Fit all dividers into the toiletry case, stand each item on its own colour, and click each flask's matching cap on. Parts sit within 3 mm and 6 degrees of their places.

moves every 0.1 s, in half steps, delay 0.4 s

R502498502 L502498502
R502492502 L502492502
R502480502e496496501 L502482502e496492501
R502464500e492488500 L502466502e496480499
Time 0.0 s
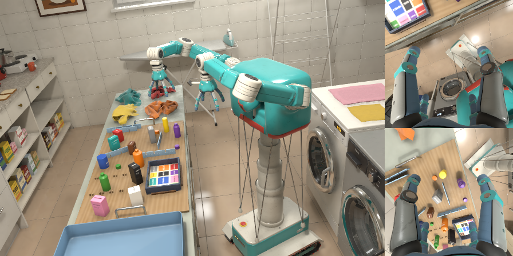C528 R434676693500600501544501410126t500427623i572500623m500572623r428500623e471635753 L498672621501600500456500590126t500573623i573500623m500427623r427500623e536630560

R502454500e494478499 L502454502e496470501
R502446500e495474497 L502446500e498464502
R502450502e495472497 L502450500e498466502
R502458502e498470500 L502456500e498466500
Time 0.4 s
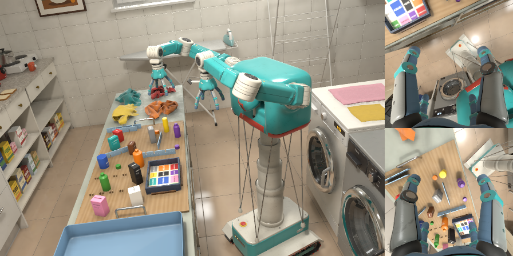C528 R434672693500600500544501410126t500427623i572500623m500572623r428500623e470633753 L498668621501600501456500590126t500573623i573500623m500427623r427500623e536627560

R502460502e498470500 L500460500e498466500
R502462500e496472499 L502462502e498466500
R500458500e496470499 L502458502e498464500
R500456502e498468498 L502456502e498464500
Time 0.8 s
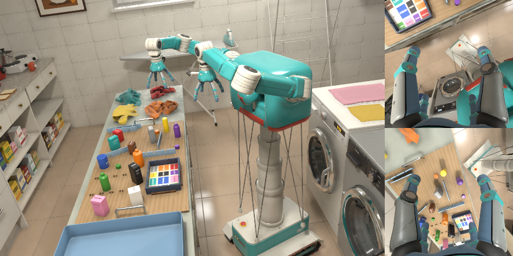C528 R434662693500600501544501410126t500427623i572500623m500572623r428500623e469627753 L498657621501600501456500590126t500573623i573500623m500427623r427500623e535620560

R502458502e498470498 L502458502e498466500
R502466500e496476501 L502466502e496472499
R502478500e496482501 L500476500e495480497
Re496496499
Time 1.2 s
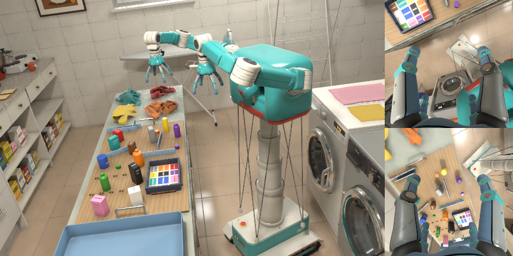C528 R434653693500600501544501410126t500427623i572500623m500572623r428500623e469620753 L498649621501600501456500590126t500573623i573500623m500427623r427500623e535612560

R502496502
hold
hold
L504496501
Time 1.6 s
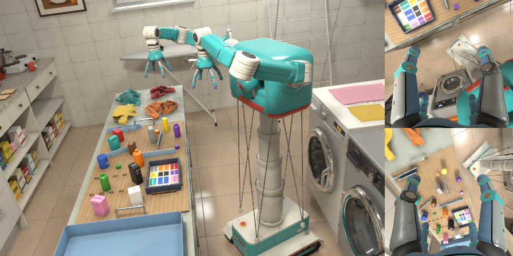C528 R434648693500600501544501410126t500427623i572500623m500572623r428500623e468616753 L498644621501600501456500590126t500573623i573500623m500427623r427500623e534607560

R505504505t500507500i494500500m500494500r506500500 L508498492
R514522515500502500500t500512500i488500500m500488500r512500500 L519498473e526482472
R524540525500506500500t500511500i489500500m500489500r511500500 L531496454e541480454
R535558535500508500500t500509499i490500499m500490499r510500499 L541494437
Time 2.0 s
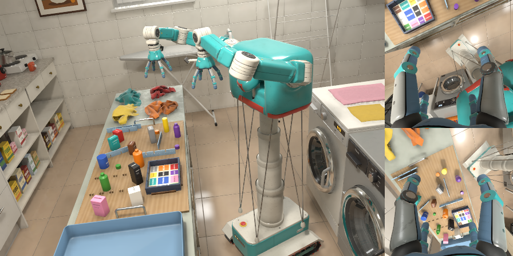C528 R434648693500600501544501410126t500427623i572500623m500572623r428500623e468617753 L498644621501600501456500590126t500573623i573500623m500427623r427500623e534607560

R538570543500508500500t500506500i490500500m500490500r510500500 L546498430
R539576545498508500500t500505500i489500500m500489500r511500500 L546498428
R539576547498508500500t500505500i488500500m500488500r512500500 L545496426
R541574546500508500500t500506500i489500500m500489500r511500500 L547496428
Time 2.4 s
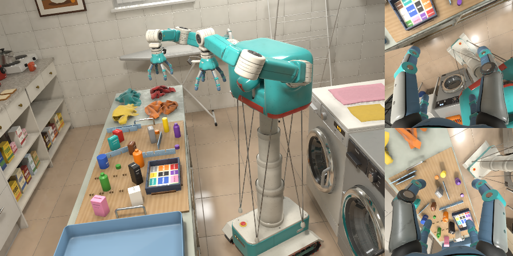C528 R439657698500600501541501409105t500441623i559500624m500559624r441500624e471619760 L504644611501600501456500590126t500573623i573500623m500427623r427500623e542605551

R541574544500510498500t500508500i489500500m500489500r511500500 L547498428
R541574544500510498500t500508500i488500500m500488500r512500500 L547498426
R539574545500508500500t500509500i488500500m500488500r512500500 L545498426
R536568541500508500500t500508500i488500500m500488500r512500500 L546498428
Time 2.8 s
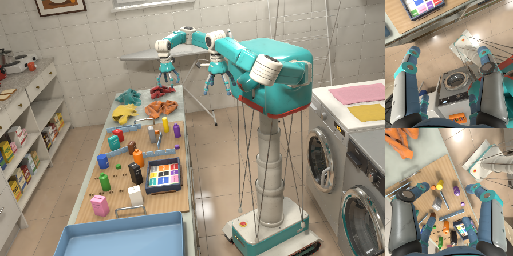C528 R447675708499600500535501406085t500448623i546500623m500546623r454500623e479622772 L514644595500600501456499590126t500573623i573500623m500427623r427500623e555608538

R531558536500508500500t500512500i487500500m500487500r513500500 L546496430e579504470
R524544525t500512500i488500500m500488500r512500500 L546496428
R516526517500502500500t500512500i494500500m500494500r506500500 L546498428
R506510509t500513499i495500499m500495499r505500499 L544498429
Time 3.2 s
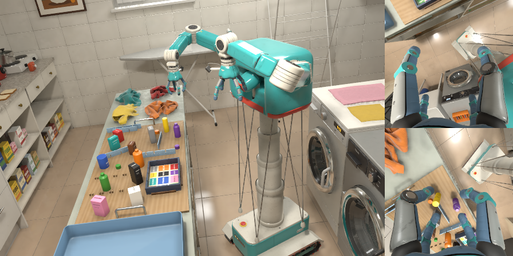C528 R455691717500600500528500404061t500458623i532500624m500532624r468500624e487623780 L523644579500600501456499590126t500573623i573500623m500427623r427500623e571611528

Rt500506498i490500496m500490496r510500496 L541498436
Rt500502500i498500500m500498500r502500500 L532498450
Rt500503499i495500498m500495498r505500498 L521498467
Rt500513495i484500492m500484492r516500492
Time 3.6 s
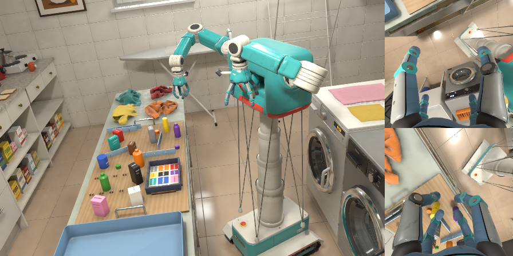C528 R459698721500600500526500404036t500474623i522500624m500522624r478500624e490623782 L533644563500600501456499590126t500573623i573500623m500427623r427500623e589612523

Rt500503501i503500501m500503501r497500501 L502496498
Rt500504499i495500498m500495498r505500498
R502498500t500496503i510500505m500510505r490500505
Ri507500503m500507503r493500503
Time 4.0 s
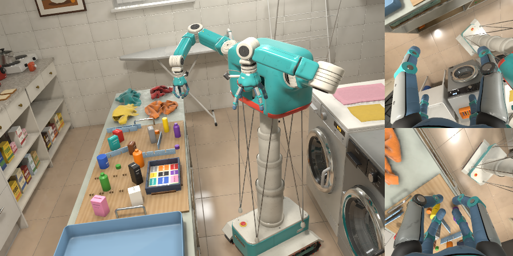C528 R459698721500600500526500404019t500481621i513500620m500513620r487500620e490623782 L538644555500600501456499590126t500573623i573500623m500427623r427500623e598613522

hold
R502496502 L502496502
Rt500499500
Ri501500500
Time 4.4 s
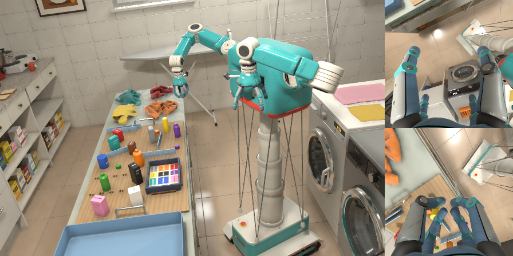C528 R459698721500600500526500404022t500481623i517500622m500517622r483500622e490623782 L538644555501600501456500590126t500573623i573500623m500427623r427500623e598613522

R502496500
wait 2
B502500505
B505500516
B509500531
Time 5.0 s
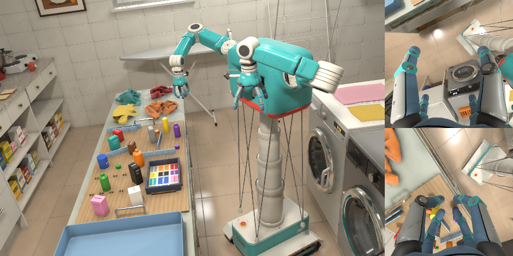C528 R459698721500600500526500404027t500480623i520500623m500520623r480500623e490623782 L538644555501600501456500590126t500573623i573500623m500427623r427500623e598613522

R500498498 L502498500 B514501545
B517502555
R497498497 B520503564
L502498500 B522504567
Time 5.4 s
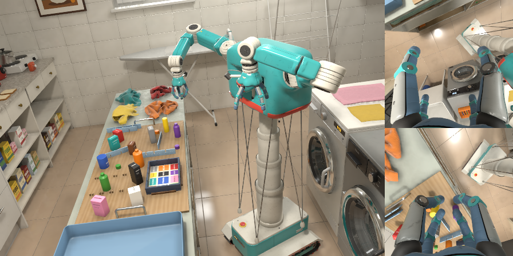C528 R455698715500600500530500405027t500480623i520500623m500520623r480500623e483623778 L540643553500600500453500588126t500573623i573500623m500427623r427500623e602613522

L502498500 B523506566
B524508562
B523509555
B521511547
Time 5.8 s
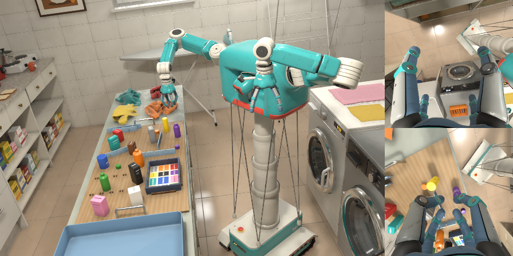C528 R438698686500600500549500413027t500480623i520500623m500520623r480500623e454623754 L555643545500600501436500577126t500573623i573500623m500427623r427500623e622613527

B520513538
B517515529
L499498496 B513516519
B509517507
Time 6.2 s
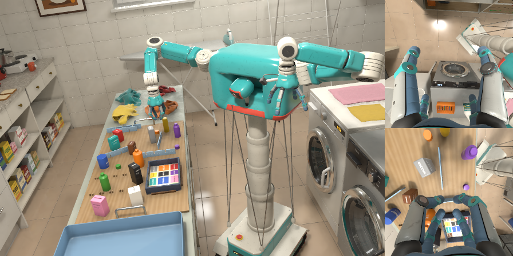C528 R427698650500600500567500426027t500480623i520500623m500520623r480500623e426623719 L573644539500600501420500560126t500573623i573500623m500427623r427500623e642613538

R501498506 L499496504 B504518492
hold
L503496505
hold
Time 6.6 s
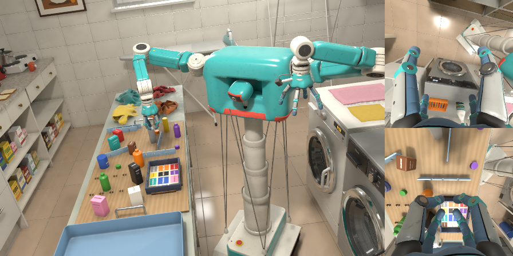C528 R423698630500600500575500434027t500480623i520500623m500520623r480500623e415623699 L581644536500600501414500551126t500573623i573500623m500427623r427500623e649613543

hold
hold
hold
hold
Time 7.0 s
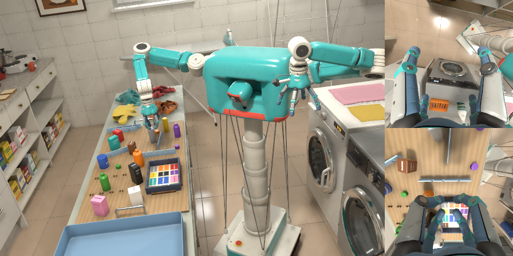C528 R423698633500600500574500433027t500480623i520500623m500520623r480500623e416623702 L579643536500600501415500552126t500573623i573500623m500427623r427500623e647613540

R487512507 B500500500
R474530512498500502500
R475550510
R484564510
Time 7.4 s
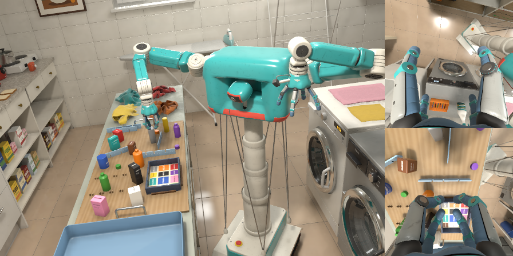C528 R423698633500600500574500433027t500480623i520500623m500520623r480500623e416623702 L578644536500600501415500552126t500573623i573500623m500427623r427500623e647613540

R493568506
R496568501 L502498502
R498568498
R498564500
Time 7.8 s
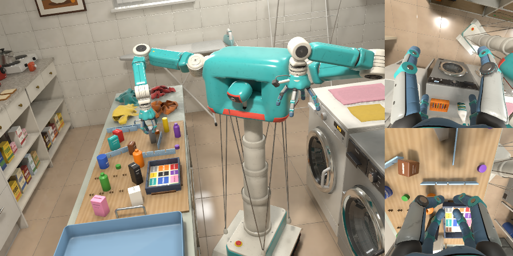C528 R418708635499600500574500433027t500480623i520500623m500520623r480500623e415626702 L578644535500600501415500553126t500573623i573500623m500427623r427500623e647613540

R500554502
R500538502
R500520502
hold
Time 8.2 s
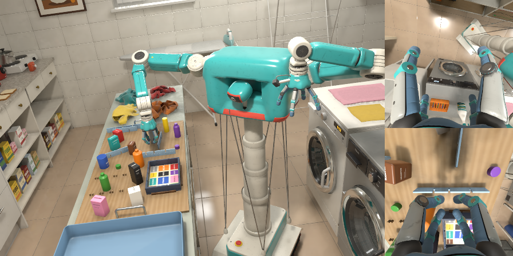C528 R417724635499600500574500433027t500480623i520500623m500520623r480500623e413635698 L578644535500600501415500553126t500573623i573500623m500427623r427500623e647613540

hold
hold
hold
hold
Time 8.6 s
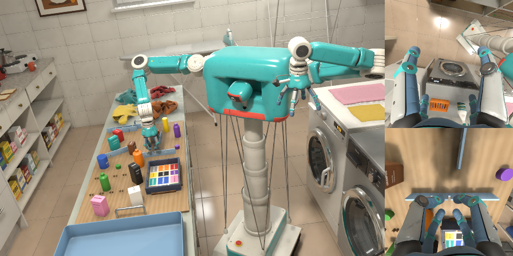C528 R417730635499600500574500432027t500480623i520500623m500520623r480500623e413638697 L578644536500600501415500553126t500573623i573500623m500427623r427500623e647613540

R500496500
R500496500
hold
hold
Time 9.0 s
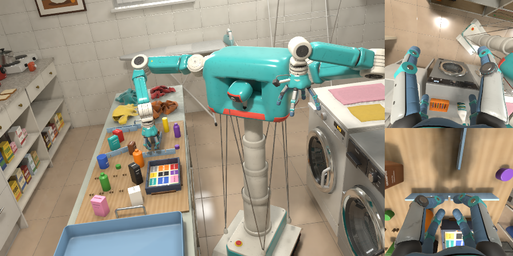C528 R417729635499600499574500433027t500480623i520500623m500520623r480500623e413638697 L578644536500600501415500553126t500573623i573500623m500427623r427500623e647613540

R500498502
R500500502 L500498500
R501516504
R503534503t500504500i496500500m500496500r504500500
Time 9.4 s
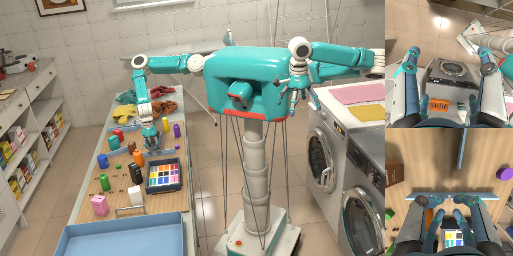C528 R417729635499600499574500433027t500480623i520500623m500520623r480500623e413638697 L578644536500600501415500553126t500573623i573500623m500427623r427500623e647613540

R502538502500498500500t500505500i495500500m500495500r505500500
R500532502t500505500i495500500m500495500r505500500
R500518502t500505500i495500500m500494500r506500500 L500496502
Rt500505500i495500500m500494500r506500500
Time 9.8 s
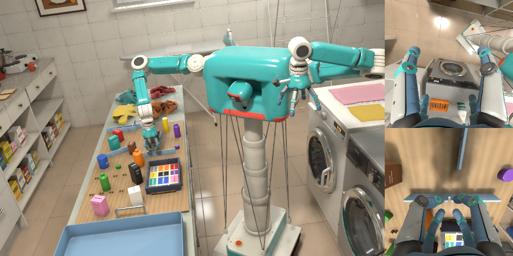C528 R417733635499600499574500433026t500480623i520500623m500519623r481500623e412640696 L578644536500600501415500552126t500573623i573500623m500427623r427500623e647613540

Rt500505500i495500500m500494500r506500500
Rt500505500i494500500m500494500r506500500
Rt500501500i494500500m500494500r506500500
Rt500502499i497500499m500496498r504500498
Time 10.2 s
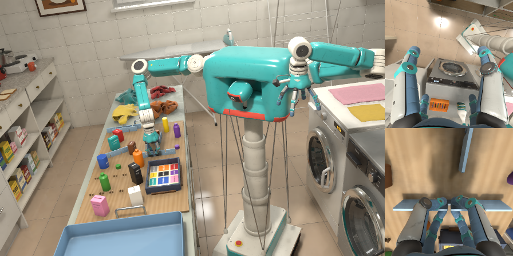C528 R417738635499600500574500433012t500487623i514500623m500513624r487500624e412643695 L578643536500600501415500552126t500573623i573500623m500427623r427500623e647613540

R500494500t500513492i482500488m500481487r519500487
R500472500t500523484i469500474m500468473r532500473
R500444500500498500500t500528477i463500463m500463462r537500462e502462508 Le500500500
R502416498500490500500i464500465m500464464r536500464
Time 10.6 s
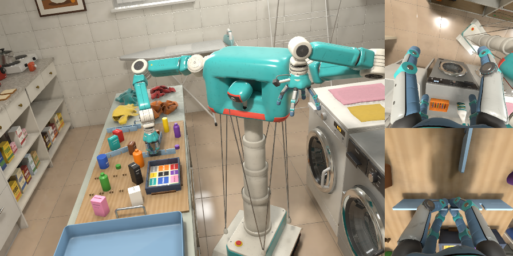C528 R417738635499600499575500433008t500489624i511500625m500510625r490500625e412643695 L578643536500600501415500552126t500573623i573500623m500427623r427500623e647613540

R505400493500480500500t500526479
R509400486500458500500
R512412479500440500500
R512436473500430500500
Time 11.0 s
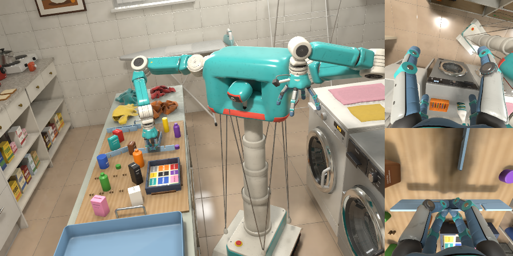C528 R417727635499600500577500436002t500492622i508500623m500508623r493500623e413636697 L578643536500600501415500552126t500573623i573500623m500427623r427500623e647613540

R512462473500424502500
R514482472500422500500
R512490473500422500500
R512494473500424500500
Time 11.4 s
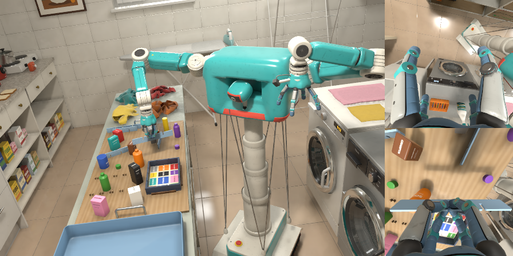C528 R419709631499600499596501471002t500492622i508500623m500508623r493500623e414629698 L578643536500600501415500552126t500573623i573500623m500427623r427500623e647613540

R512498473500424502500e492508473
R515498474500422502500e493506471
R515498474500422500500
R515498474500424500500
